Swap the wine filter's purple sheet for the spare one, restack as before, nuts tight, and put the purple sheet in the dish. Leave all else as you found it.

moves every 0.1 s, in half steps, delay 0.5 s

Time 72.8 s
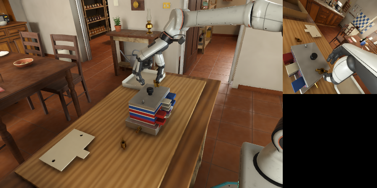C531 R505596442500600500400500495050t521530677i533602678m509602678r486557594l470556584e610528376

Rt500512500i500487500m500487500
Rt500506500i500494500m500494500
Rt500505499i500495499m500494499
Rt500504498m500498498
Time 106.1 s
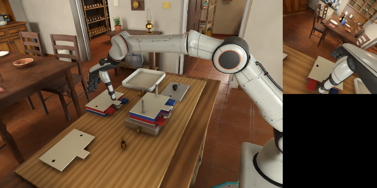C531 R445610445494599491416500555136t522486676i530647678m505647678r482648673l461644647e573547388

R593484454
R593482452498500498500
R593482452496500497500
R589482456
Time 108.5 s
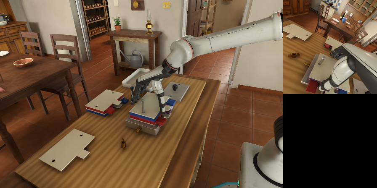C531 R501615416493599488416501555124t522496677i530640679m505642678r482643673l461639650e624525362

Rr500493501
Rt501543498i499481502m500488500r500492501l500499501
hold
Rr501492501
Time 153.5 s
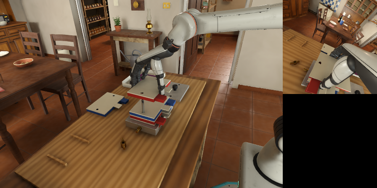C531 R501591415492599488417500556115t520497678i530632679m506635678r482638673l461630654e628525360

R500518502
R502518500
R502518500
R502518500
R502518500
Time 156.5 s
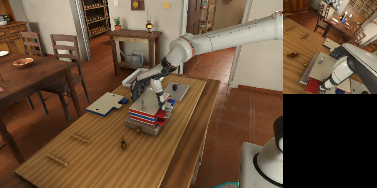C531 R501611416495600492416500554125t521492677i530637678m506640678r482642673l461636652e625525362

R502470500
R500448502l499504498
R494434503
R481440509
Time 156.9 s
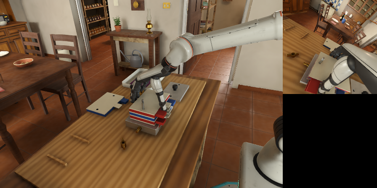C531 R501611416495600492416500554136t521486676i530645678m506647678r482647673l461643648e625525362

R463464519500502500500
R441490532498502500500
R422506542
R408514550498502500500
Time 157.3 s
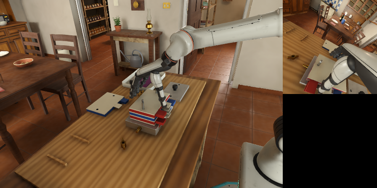C531 R500601416495600492416500555136t521486676i530646678m506647678r482648672l461644647e625525361

R404518551498502502500
R406522550
R411528548499502504500
R413540547
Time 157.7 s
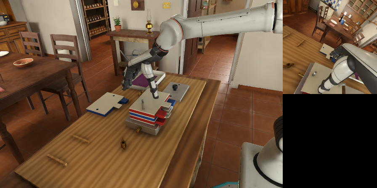C531 R490597421495600491417501555136t522486676i530646678m506647678r482648672l461646647e618526365

R419556543499502506500
R424562540499502506500
R428562541
R437556536499502504500
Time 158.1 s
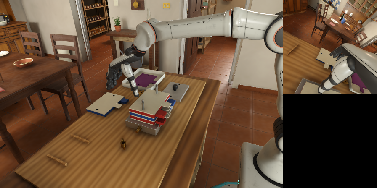C531 R470601432496599489417503556136t522486676i530646678m506647678r482648672l461646647e597531376

R454542526
R472522514501502504500
R489508505
hold
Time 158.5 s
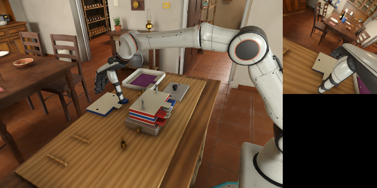C531 R449615443495599488417503556136t522486676i530646678m506647678r482648672l461646647e574546388

R502498500
hold
R502502500
R502514498500500502500
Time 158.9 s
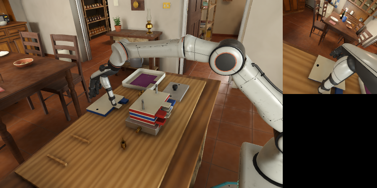C531 R442622446494599487418503557136t522486676i530646678m506647678r482648672l461646647e568553392

R502522498
R502528500
R502528500500500502500t500507501i499494501m500495500r500494500l500496502
R502528498t500512501i499488501m500490500r500489500l500492504
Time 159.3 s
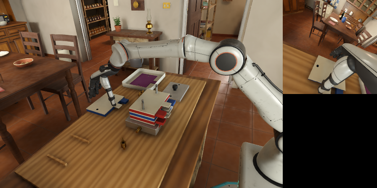C531 R442622447494599488418502557136t522486676i530646678m506647678r482648672l461646647e568553391

R502518500t500513500i500488500m500488500r500487500l500490505
Rt500509500i500492499m500489500r500499500
Rt500511502i500499501m500499500r500497501l499501500
Rt500528503i499492502m500498500r500495501
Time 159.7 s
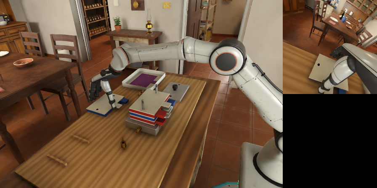C531 R442628446493599488418501557136t522488676i530645678m506646678r482646672l461645647e568553392

Rt500541502i499484503m500494501
Rt500540500i500482502m500490500r500494501
Rt499541498i500478501m501487500r501493501l499500500
Rm501486500r501492501l499500500
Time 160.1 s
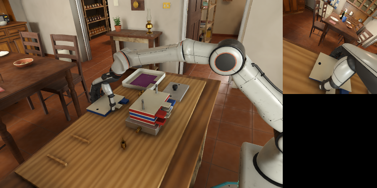C531 R442631446492599488418501557118t522496676i530634678m506636678r482639672l461635652e568553392

Rl500501500
R502492498
R502472498
R504450499
R513434496
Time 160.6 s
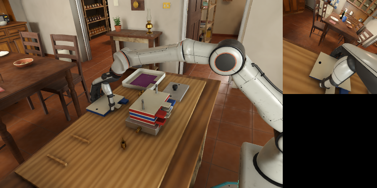C531 R442630446492599487418501557115t523501678i530635679m505638678r482640672l461634652e568553392

R526428487
R545428478t498540499
R561432468
R572432463
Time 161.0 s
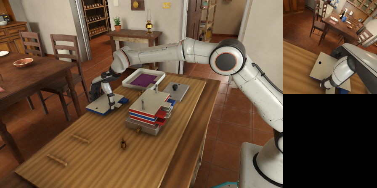C531 R442627446492599488418501557115t523500677i530635679m505638678r482640672l461635652e568553392

R576430460
R576430462
R574432462
R578432460
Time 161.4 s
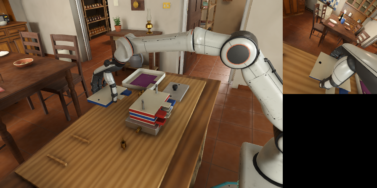C531 R451611442491599488418500557115t522500677i530635679m505638678r482640672l461635652e578543386

R582438459
R585452455
R589466454
R591474452
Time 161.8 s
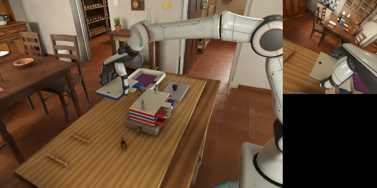C531 R465598434491599488418499558115t522500677i530635679m505638678r482640672l461635652e590534380

R582486459t497541499m501488500r501493501
R565504467
R543520478
R522530489
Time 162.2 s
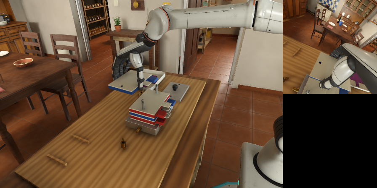C531 R483587425491599488418499558115t522500677i530635679m505638678r482640672l461635652e608527371

R508528497
R502516500t500541499
R502502500
hold
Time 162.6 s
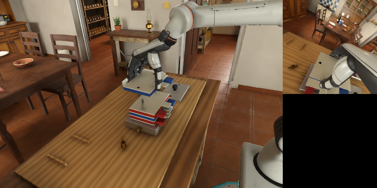C531 R500587416491599488418499557115t520500677i530634679m506638678r482640672l461635652e627525361

hold
R502504500502498498500
R504512499503496496500t501541499
R502516498
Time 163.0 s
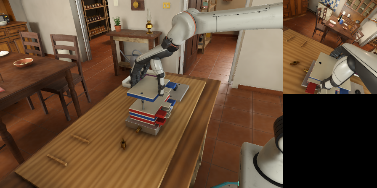C531 R501591415492599488418500557115t520500677i530634679m506638678r482640672l461635652e627525360

R502518500
R502520500
R504520501
R502518500
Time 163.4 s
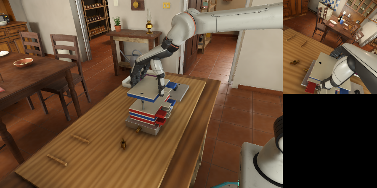C531 R501593415494599488417501556115t521500677i530634679m506638678r482640672l461635652e627525361

R502516500
R502508500t502541499i499479502
hold
hold
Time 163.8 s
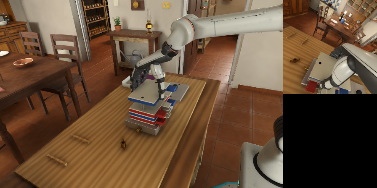C531 R501597415494599488417501556115t521500677i530634679m506638678r482640672l461635652e626525361

hold
R502500500
R502504500502498500500
R502512500
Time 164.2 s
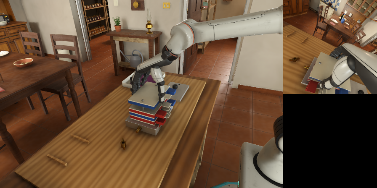C531 R501600415494599488417501556115t522500677i530634679m506638678r482640673l461635652e626525361

R502520500
R502522500
R502518500t500531500i499484501m500491500r501495501
R502510500t500510501i500495501m500497500r500498500
Rt500499500i500501500m500501500r500501500
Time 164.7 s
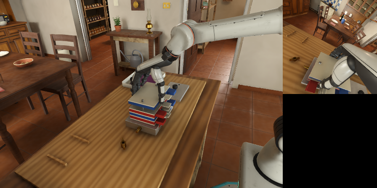C531 R501601415494599489416501555115t522500677i530634679m506637678r482640673l461635652e626525361

R502498500500500500500t500499500i500501500m500501500l500501499
Rt500499500i500502500m500502500r500502500l500502499
Rt500499500i500502500m500503500r500503500l500503499
Rt500495500i500501501m500506500r500506500l500506498
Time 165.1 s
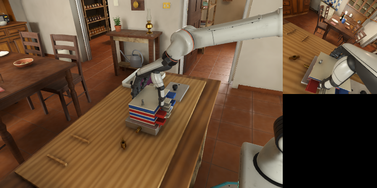C531 R501606415494599489416501555115t522500677i530634679m506638678r482640673l461635652e626525361

Rt500490499i500508499m500507500r500506500l500507497
Rt499492499l500506497
Rt499495499i500506499
hold
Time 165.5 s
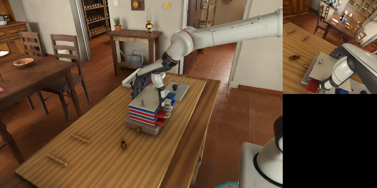C531 R501606415494599489416501555121t522496677i530638679m506640678r482642673l461638651e626525361

R502490500i500501500
R502472500
R502460500
R502458500
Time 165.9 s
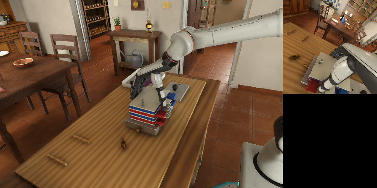C531 R501606415494599489416501555136t522487676i530646678m505647678r482648673l461645647e626525361

R502470500
R500486500
hold
hold
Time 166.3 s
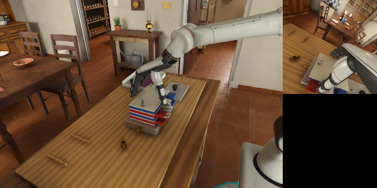C531 R501601415494599489416501555136t521486676i530646678m505647678r482648673l461645647e626525361

hold
hold
Ri501501500m501501500r500489501l500498501
Rt500499500i502501500m502501500r500448493l502471509
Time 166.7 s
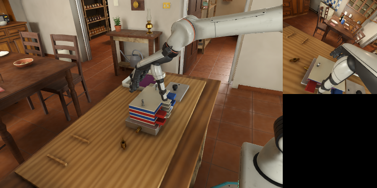C531 R501597415494599489416501555136t521486676i530647678m505647678r482648673l461645647e627525361

Rt500498500i503501500m503502500r502419462l507428496
Ri503501500r504427428l510415457
Rr503463437l507445432
Ri501501500l503483448
Rl499502477
Rr501500497l500501494
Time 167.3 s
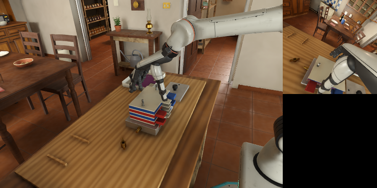C531 R501597415494599489416501555136t521485676i532648677m507648678r482593663l463610656e627525361

R507498509t500510502i500496501m500495500r500501494l500501496
R517498525t500516502i500491501m500489500r500501494
R532500547502498498500t500515501i500490500m500488500
R545500567504496499500t500510500m500488500
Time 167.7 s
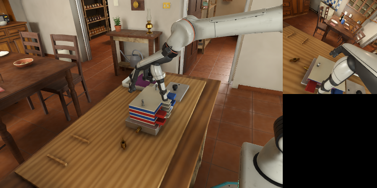C531 R501597415494599489416501555136t521485675i534648677m509649678r485556600l470554590e627525361

R554500580504496499500t500509499i500493499m500488500
R559500585504498499500t500511500i500490500m500488500
R557504585505498497500t500511500i500489500m500488500
R557512585506496497500t500511500i500490500m500488500
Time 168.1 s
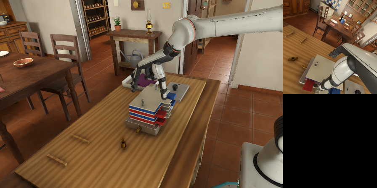C531 R505597421495599490416501554117t522499677i534637679m509639678r486557594l469556585e627525361

R557524585506496497500t500509500i500490500m500488500
R555534582505498497500t500509500i500489500m500488500
R552538578505498497500t500509500i500489500m500488500
R554542580506498497500t500509500i500488500m500488500
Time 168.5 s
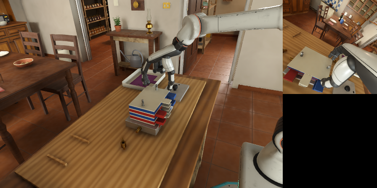C531 R517598439496600492415500552092t522511677i534626678m509624678r486557594l469556585e626525361

R552540576506498497500t500509500i500488500m500495500
R550540574506496497500t500502500i500494500m500496500
R544534563t500503500i500495500
R530524543504500499500t500501499i500498499
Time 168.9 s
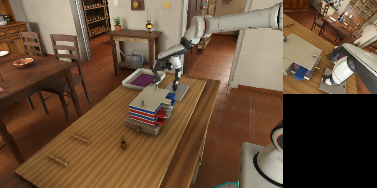C531 R529605458498600495413500549066t522523677i534612678m508608678r486557594l469556585e621525366

R517512525t500511498i500493498m500495498r500500497l501500498
R507502509t500501500i500499500m500499500r501500500l501500500
Rt500507499i500497500m500496499r500500498l501500498
Rt500497501i500503501m501502501r500500501l500500501
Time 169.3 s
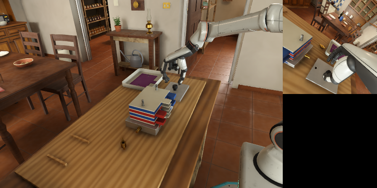C531 R540613474499600498412500547051t522529677i534602678m508601678r486557594l469556585e618526375

hold
R500500498
Rm500501500r500500501
R499500496
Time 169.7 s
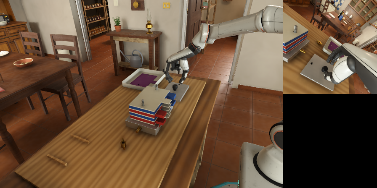C531 R542615478500600500412500547042t522535676i534598678m508598678r486557593l470556584e618527376

hold
hold
hold
R502510500500498500500
R502522500
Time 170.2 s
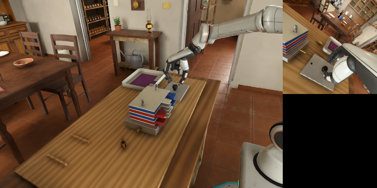C531 R542615477500600500412500548045t522533677i534600678m509600678r486557594l470556584e618527376

R502530498
R502532498t500503500i500497500m500497500
R500530498t500509500i500491500m500492500
R500522500t500512500i500488500m500488500
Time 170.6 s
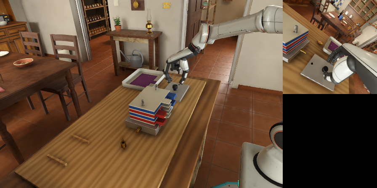C531 R542616477500600500412500547045t522533677i534600678m509600678r486557594l470556584e618527377

R502512498t500512500i500487500m500488500
Rt500503499i500498499m500498499
Rt501513496i499494498m499494497r500501497l501500498
Rt502526490i498488495m499488494r500500496l501500496
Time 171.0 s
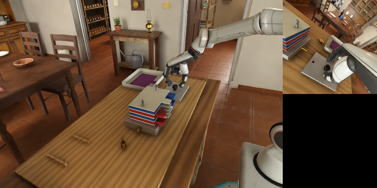C531 R542623477500600500412500547042t522535677i534598678m509598678r486557594l470556584e617527378

Rt504535486i497482494m499482492r500500496
R500496500r500500496l501501496
Rt503529490i497486496m499484494r500500496l501501496
Rt502526491i498487496m499486494r500500496
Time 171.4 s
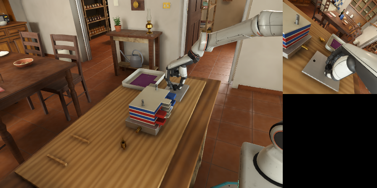C531 R542625477500600500412500547023t522544677i534588678m509590678r486557594l470556584e616527379

Rt502524492i498488496m500487495r500501496l500501497
Rt503528490i498486495m500485494r500501496l500501497
Rt502525491i498489496m500487494r499501496l500501497
Rr499501496l500501497
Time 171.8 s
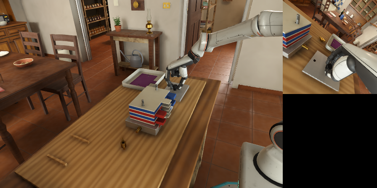C531 R542625477500600500412500547019t522547675i534586677m509589677r486557588l470556580e616527379

hold
R502494500
Rr500502499l500501499
Rt502526491i497488496m499486494
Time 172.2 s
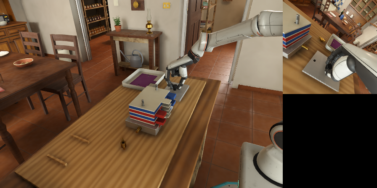C531 R542625477500600500412500547019t522547676i534586677m509588677r486558583l470558575e616527379

R500494498t503530489i497486495m499484493r500502499
Rt503534486i497484494m499482492r499502499
R500484498t504536486i497483494m500481492
R500466498t504537485i497482493m500480491
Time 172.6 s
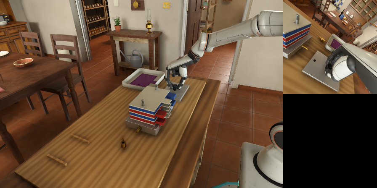C531 R542625477500600500412500547019t522547676i534586677m509589677r486558580l469559573e616527379

R499448496
R497436492
R490422483
R482418469
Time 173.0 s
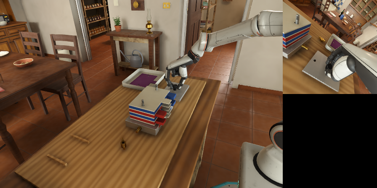C531 R542625477500600500412500547018t522547676i534586677m508588677r485561579l469560572e616527379

R473414458
R470416451500498500500
R467414449
R467414449
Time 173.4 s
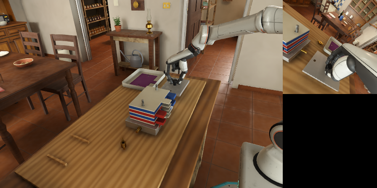C531 R541613476500600500412500547018t522548676i534585677m509589678r485561579l469560572e618526375

R463422444
R460434438
R455454429
R450470420
